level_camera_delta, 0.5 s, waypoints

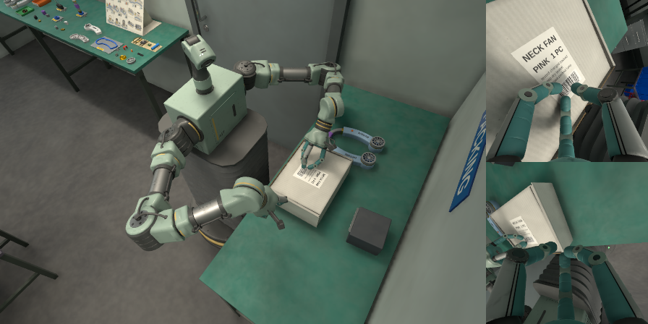R 4 840 426, 25 91 34, -96 27 -2, 9, tips 0 -27 147, 7 -1 145, -5 -2 146. L 152 930 638, -40 76 -51, -52 -65 -56, 16, tips 0 16 147, 14 -9 147, -12 -10 146. Base. Camera 1038, -8 81 58, 99 10 0

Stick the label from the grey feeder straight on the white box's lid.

R500497500500500500522t500498500i519514502m479516501 L498493502501500501529t500513500i511490500m476490502 B500500500
